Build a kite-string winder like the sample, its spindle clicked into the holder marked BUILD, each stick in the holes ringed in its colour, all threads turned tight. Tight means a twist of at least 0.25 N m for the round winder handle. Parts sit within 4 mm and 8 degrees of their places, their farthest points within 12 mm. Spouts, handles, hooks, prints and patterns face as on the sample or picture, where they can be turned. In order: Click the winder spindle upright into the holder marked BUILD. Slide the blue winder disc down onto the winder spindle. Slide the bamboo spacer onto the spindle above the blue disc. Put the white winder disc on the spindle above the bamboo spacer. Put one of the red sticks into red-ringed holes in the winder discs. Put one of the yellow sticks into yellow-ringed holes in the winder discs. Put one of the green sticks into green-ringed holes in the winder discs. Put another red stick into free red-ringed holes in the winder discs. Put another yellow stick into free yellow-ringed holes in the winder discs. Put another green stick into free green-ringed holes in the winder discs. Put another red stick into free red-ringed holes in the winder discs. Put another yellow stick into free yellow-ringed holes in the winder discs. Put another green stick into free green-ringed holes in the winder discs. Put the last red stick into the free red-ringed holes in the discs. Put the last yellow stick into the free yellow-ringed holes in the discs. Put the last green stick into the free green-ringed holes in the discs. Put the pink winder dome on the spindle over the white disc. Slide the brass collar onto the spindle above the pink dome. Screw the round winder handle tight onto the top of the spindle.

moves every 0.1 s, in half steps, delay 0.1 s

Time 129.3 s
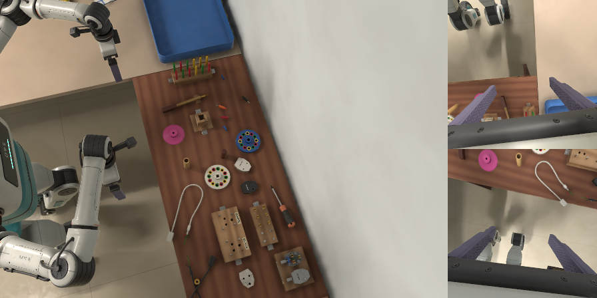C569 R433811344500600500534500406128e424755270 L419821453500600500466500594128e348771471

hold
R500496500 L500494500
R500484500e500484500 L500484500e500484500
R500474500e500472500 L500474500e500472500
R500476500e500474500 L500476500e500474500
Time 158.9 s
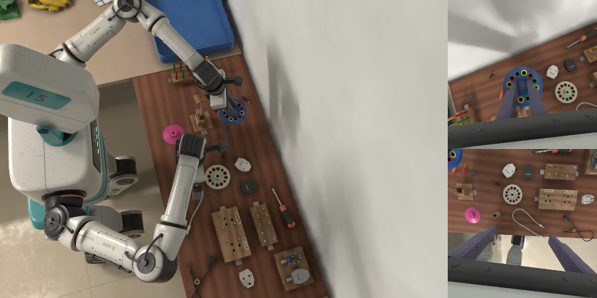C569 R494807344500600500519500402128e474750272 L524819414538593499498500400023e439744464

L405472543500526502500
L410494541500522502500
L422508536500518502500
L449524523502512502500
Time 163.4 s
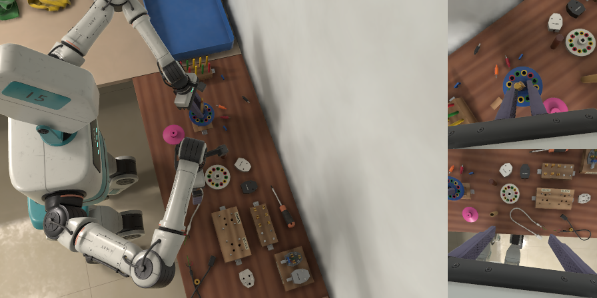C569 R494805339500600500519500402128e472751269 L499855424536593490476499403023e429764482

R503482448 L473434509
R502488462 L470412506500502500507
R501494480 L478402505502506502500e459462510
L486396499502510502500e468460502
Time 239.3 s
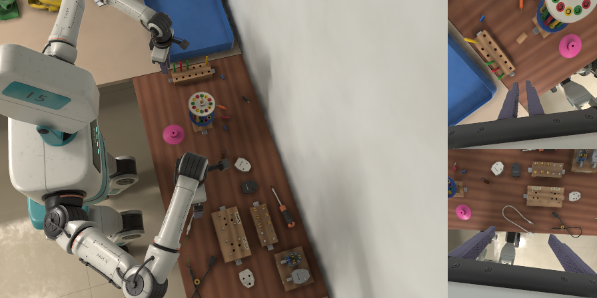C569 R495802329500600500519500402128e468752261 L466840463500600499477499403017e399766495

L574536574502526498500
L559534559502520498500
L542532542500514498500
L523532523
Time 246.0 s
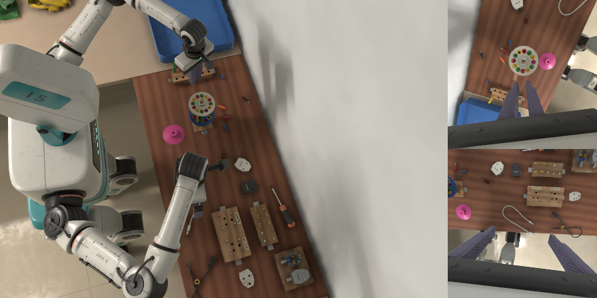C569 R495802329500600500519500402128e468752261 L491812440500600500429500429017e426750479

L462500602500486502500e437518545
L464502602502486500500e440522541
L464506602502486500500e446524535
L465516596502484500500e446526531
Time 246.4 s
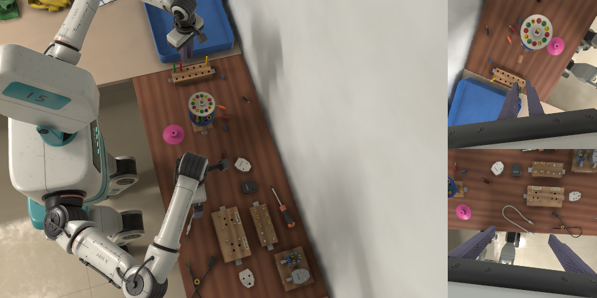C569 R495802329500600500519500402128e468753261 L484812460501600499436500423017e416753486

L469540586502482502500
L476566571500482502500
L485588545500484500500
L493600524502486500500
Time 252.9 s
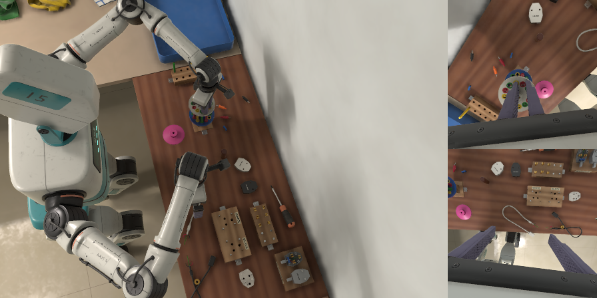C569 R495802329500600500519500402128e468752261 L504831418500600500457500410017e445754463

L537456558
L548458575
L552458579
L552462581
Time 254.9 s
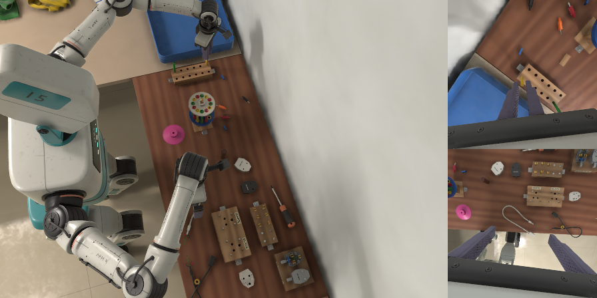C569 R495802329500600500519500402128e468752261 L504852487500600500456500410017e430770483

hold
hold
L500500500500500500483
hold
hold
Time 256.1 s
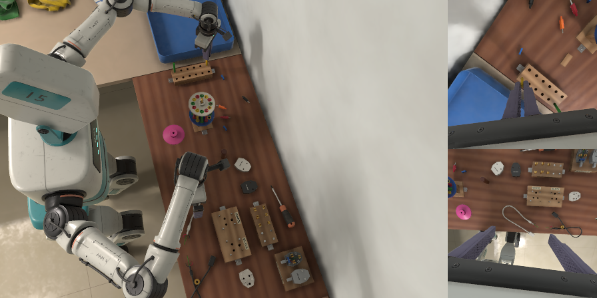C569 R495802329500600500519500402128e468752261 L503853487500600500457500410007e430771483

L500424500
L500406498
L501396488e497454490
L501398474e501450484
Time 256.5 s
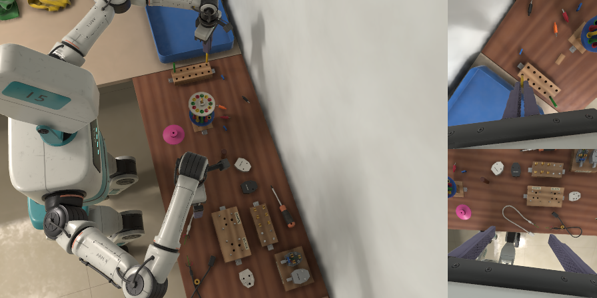C569 R495802329500600500519500402128e468753261 L504836487500600500457500410007e428763483

L503412446
L502426420
L503434410
L503436408
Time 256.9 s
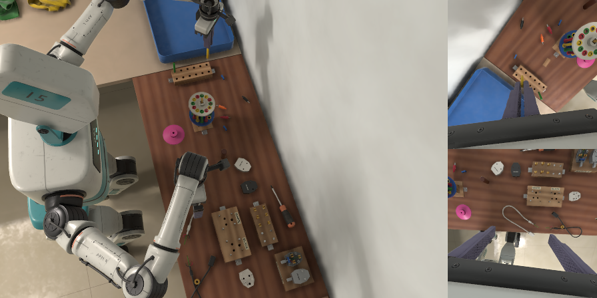C569 R495802329500600500519500402128e468752261 L504817473500600500457500410007e430754478

L503444404
L506450398
L504462394
L504476390e524472457
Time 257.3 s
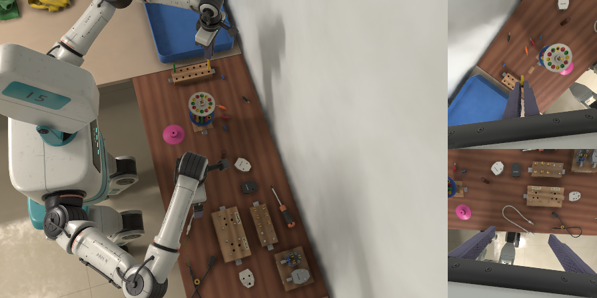C569 R495802329500600500519500402128e468752261 L505805452500600500457500410007e434748471

L504488388
L506496390
L505514404
L504530424
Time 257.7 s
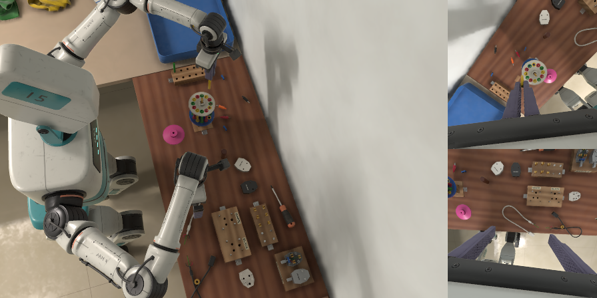C569 R495802329500600500519500402128e468753261 L506803431500600500457500410007e439744463

L502540458
L501540484
L500526498
hold
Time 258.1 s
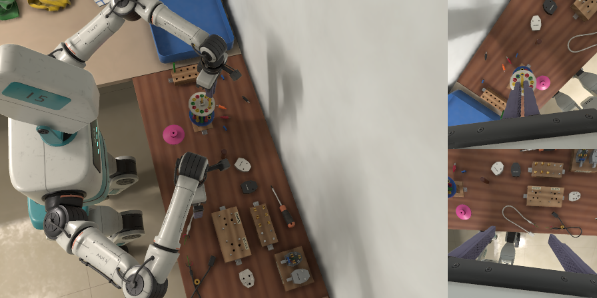C569 R495802329500600500519500402128e468753261 L506811420500600500457500410007e443747460

hold
hold
L500510502
L500522502
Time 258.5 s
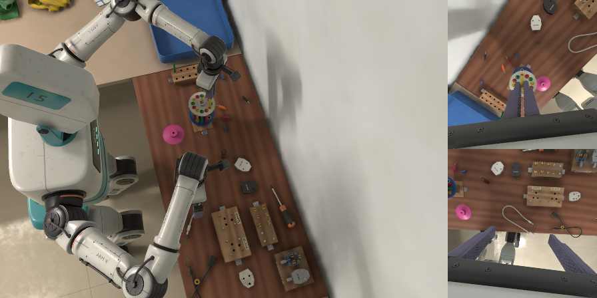C569 R495802329500600500519500402128e468753261 L506811420500600500457500410007e443747460

L500530500
L500536500
L500552500498500500500
L500568500e508522506
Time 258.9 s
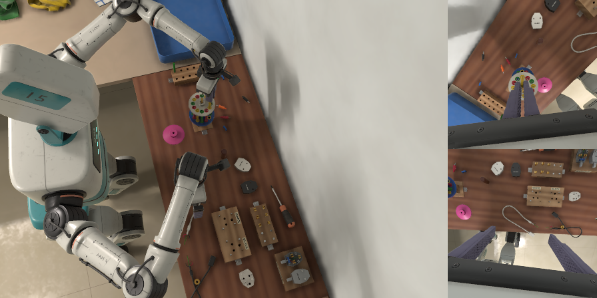C569 R495802329500600500519500402128e468753261 L506821420500600499456499410007e444751462

L502568500
L500558500
L500542500
L500528500500500500510
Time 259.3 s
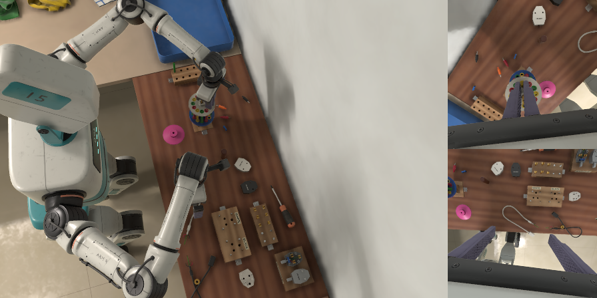C569 R495802329500600500519500402128e468753261 L506832420499600499456499410007e445754463

L500514500
L500504500
hold
hold
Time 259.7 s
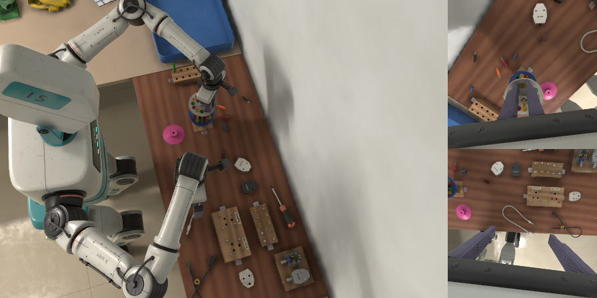C569 R495802329500600500519500402128e468753261 L506835420499600499456499410017e446756463

hold
L500480500
L500456502502500500500
L498428504
L493412510
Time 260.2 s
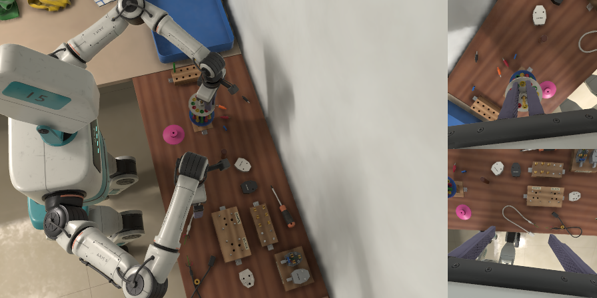C569 R495802329500600500519500402128e468753261 L506829420499600500456500410017e444752462

L478418535500498500500
L460440562
L450466579500500500500e437486559
L445486587
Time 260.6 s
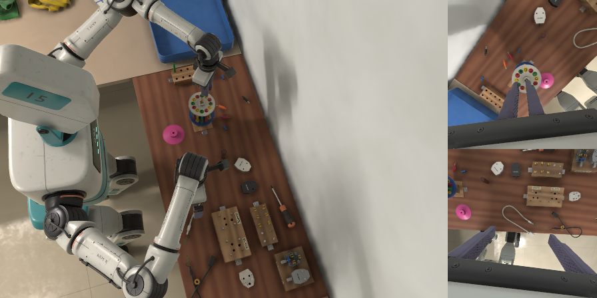C569 R495802329500600500519500402128e468753261 L502814428500600500457500410017e438748467

L441496591
L441500593
L443500593
L443502591
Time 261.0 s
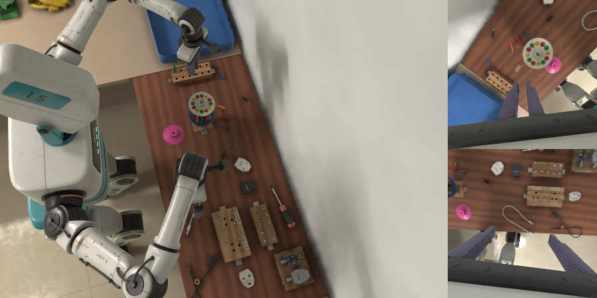C569 R495802329500600500519500402128e468753261 L488812450500600500457500410017e418751484

L443506591e428524540
L443516587
L450538577
L460566564
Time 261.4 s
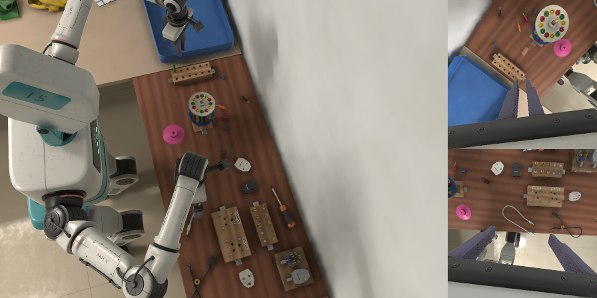C569 R495802329500600500519500402128e468753261 L475815469500600500457500410017e403759493

L476588541
L487600521
L495602510
L498598504e500520504
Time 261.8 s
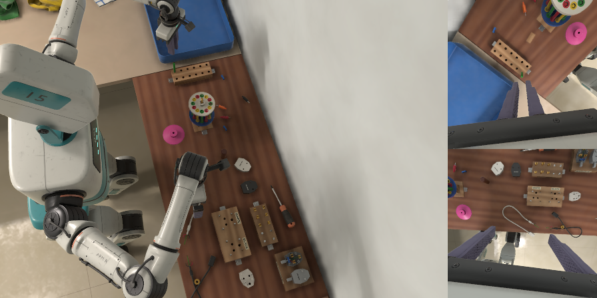C569 R495802329500600500519500402128e468753261 L471834477500600500457500410017e398768496

L498578502
L500556500
L500542500e502520502
L500534500
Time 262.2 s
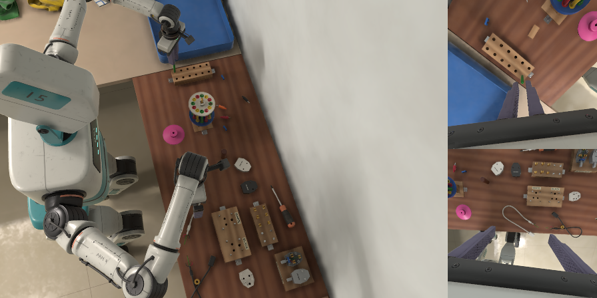C569 R495802329500600500519500402128e468753261 L470850477499600500457500410017e399771496

L500520500
hold
hold
L500498500500500500483
hold
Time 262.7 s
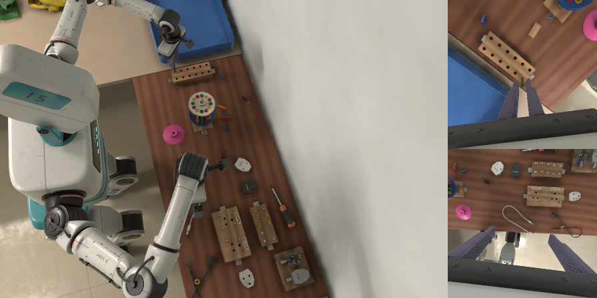C569 R495802329500600500519500402128e468753261 L470854477500600500457500410017e399772496

hold
hold
hold
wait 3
L500480500
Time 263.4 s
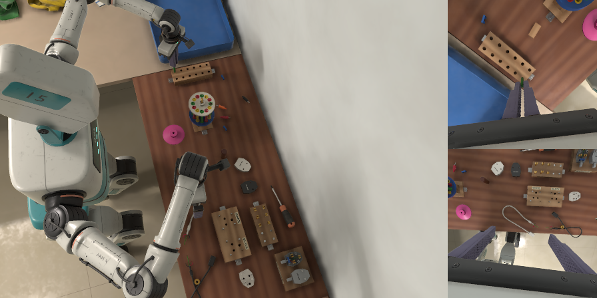C569 R495802329500600500519500402128e468753261 L470853477500600500457500410007e399772496

L500454500
L500426500
L500408498
L504398492
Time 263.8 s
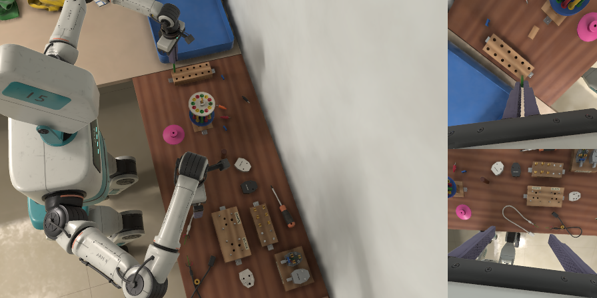C569 R495802329500600500519500402128e468753261 L470844477500600500457500410007e398771496

L513398481e521460489
L528412460
L544426438
L552434427
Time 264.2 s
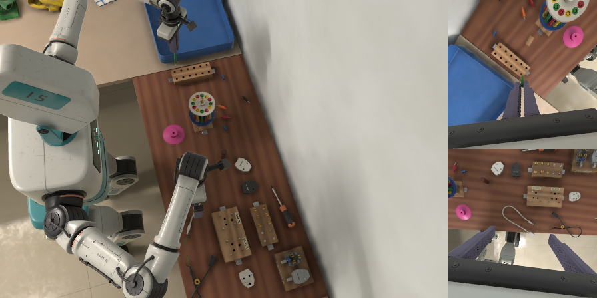C569 R495802329500600500519500402128e468753261 L473823473500600500457500410007e402763494

L552438425
L554444423
L556450421
L559462415e567460442
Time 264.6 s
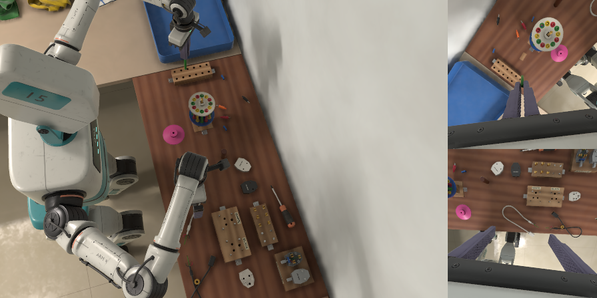C569 R495802329500600500519500402128e468753261 L485809456499600500457500410007e417753486

L561474411
L563486411
L563498413
L554516423
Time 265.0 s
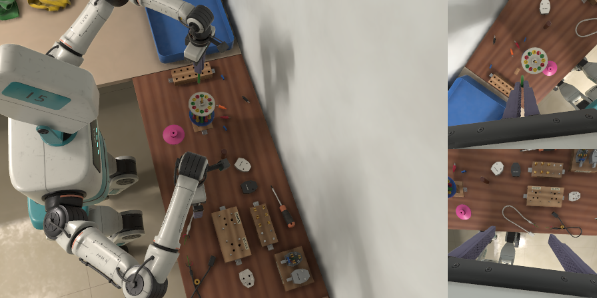C569 R495802329500600500519500402128e468753261 L498803437499600500457500410007e433746472

L541530440
L524538467
L509540488
L502526500
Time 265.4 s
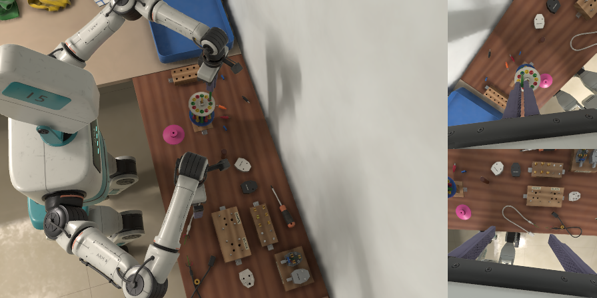C569 R495802329500600500519500402128e468753261 L507808424499600500457500410007e443748461

hold
L500500500
hold
L500502500
L500510500
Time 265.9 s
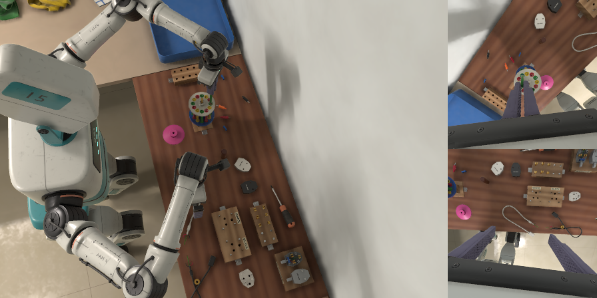C569 R495802329500600500519500402128e468753261 L507811424500600500457500410007e443749462

L500520500
L500530500
L500538500e502508504
L500554500
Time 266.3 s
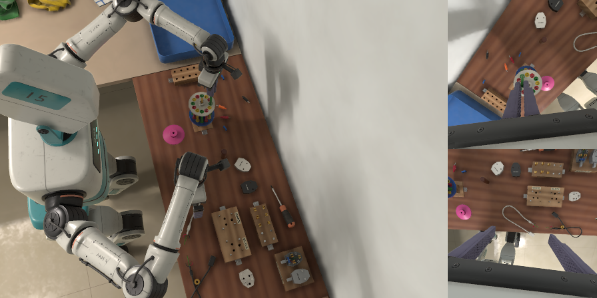C569 R495802329500600500519500402128e468753261 L507816424500600500457500410007e443751463

L500568500
L500568502
L500556502
L500540500
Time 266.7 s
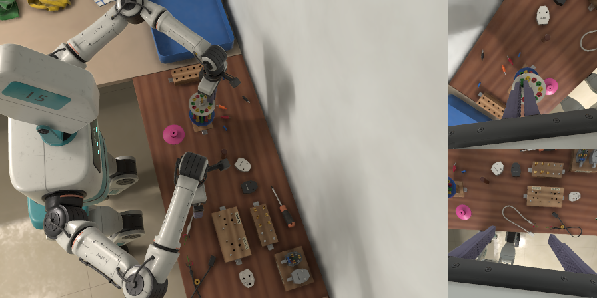C569 R495802329500600500519500402128e468752261 L507830424500600500457500410007e445757465

L500526500498500500510
L500512500
L500504500500500500500
hold
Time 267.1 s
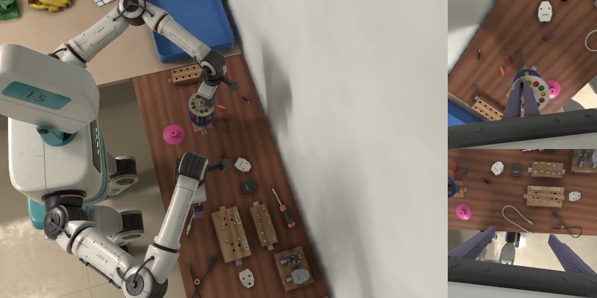C569 R495802329500600500519500402128e468752261 L507835424499600499457499410007e445759465

hold
hold
hold
hold
L498480500
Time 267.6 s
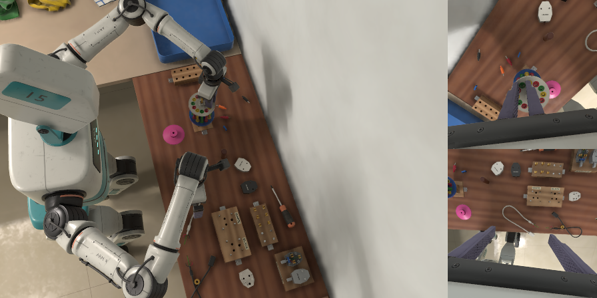C569 R495802329500600500519500402128e468752261 L507835424500600500457499410017e445759465

L490462499500502498540
L466450494496508494540
L441444489494512492540
L425442488492516492540e439470547
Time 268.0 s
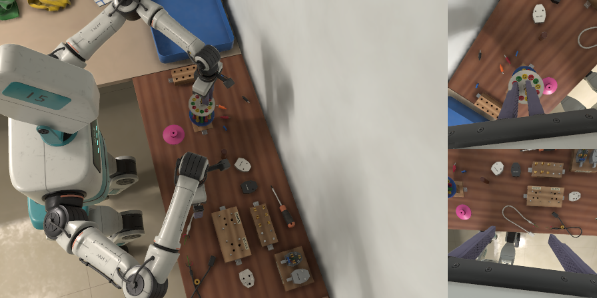C569 R495802329500600500519500402128e468752261 L502827423503600498453499412017e442755468

L417444483490518491540
L413450483490518491525
L411462485490520491500
L417494483489524489500
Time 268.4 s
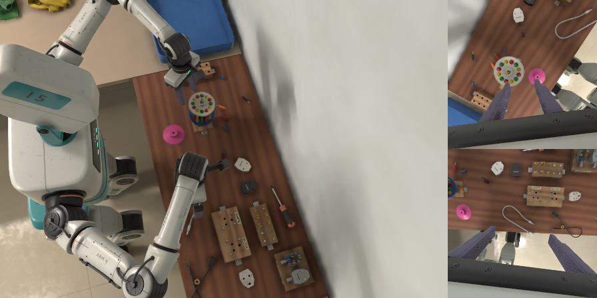C569 R495802329500600500519500402128e468753261 L484815420510599491442498418057e427751479

L429532484487526487500
L451570487489524489500
L470592492489522489500e466552528
L482600493490520491500e473548525
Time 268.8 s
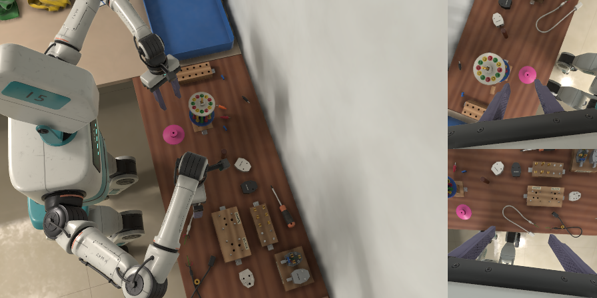C569 R495802329500600500519500402128e468753261 L471827417518596479427498432059e413761490

L486600495490518491500e479550519
L488598493492516492500e485548515
L492596492492514492500e491540510
L499586488494508494500e508534500
